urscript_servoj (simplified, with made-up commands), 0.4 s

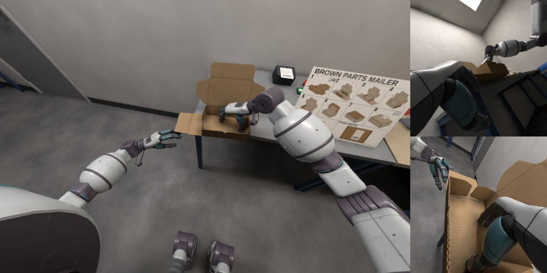R joints 65 32 -48 105 59 -69 -15, 672 -11 802, 1 0 -100, 42 91 1, 92, tips 21 1 153, 30 112 155, 6 114 154. L joints 18 40 -10 85 153 -62 -118, 559 278 703, 45 -78 -44, -22 38 -90, 71, tips 22 -12 153, 30 -104 154, 6 -104 154. Torso joints 440. Base. Camera 200 17 1381, 53 13 -84, 23 -97 0
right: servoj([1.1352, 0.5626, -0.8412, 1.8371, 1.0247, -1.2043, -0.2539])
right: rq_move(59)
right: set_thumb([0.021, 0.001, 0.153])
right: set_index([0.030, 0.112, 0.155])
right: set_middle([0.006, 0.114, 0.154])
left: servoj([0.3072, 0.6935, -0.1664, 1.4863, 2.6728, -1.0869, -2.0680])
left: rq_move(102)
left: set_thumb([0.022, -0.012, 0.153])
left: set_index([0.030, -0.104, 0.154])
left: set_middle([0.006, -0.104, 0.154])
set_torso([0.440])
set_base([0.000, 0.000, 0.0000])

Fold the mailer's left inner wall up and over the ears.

right: servoj([1.1231, 0.5618, -0.8468, 1.8187, 1.0244, -1.1904, -0.2700])
right: rq_move(64)
right: set_thumb([0.021, 0.003, 0.153])
right: set_index([0.031, 0.112, 0.155])
right: set_middle([0.005, 0.112, 0.155])
left: servoj([0.2747, 0.7096, -0.0684, 1.6542, 2.4999, -1.0014, -1.8504])
left: rq_move(141)
left: set_thumb([0.022, -0.025, 0.152])
left: set_index([0.030, -0.094, 0.154])
left: set_middle([0.006, -0.096, 0.154])
set_base([0.000, 0.000, 0.0003])
